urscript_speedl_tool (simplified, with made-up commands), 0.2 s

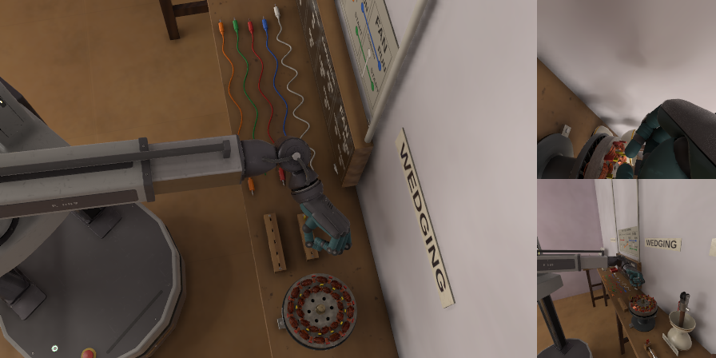R 113 1172 265, -19 69 -70, 94 -7 -33, 0, tips 18 36 104, 19 59 104, 6 36 86, -9 32 79, -18 32 71. Base. Camera 1342, 0 94 35, 100 0 0

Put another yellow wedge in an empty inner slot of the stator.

speedl(in_tool([0.165, -0.110, -0.065, -0.42, -0.03, -0.42]), a=5)
rq_move(255)
set_thumb([0.000, 0.000, 0.000])
set_index([0.000, 0.000, 0.000])
set_middle([0.000, 0.000, 0.000])
set_ring([0.000, 0.000, 0.000])
set_little([0.000, 0.000, 0.000])
set_base([0.000, 0.000, 0.00])
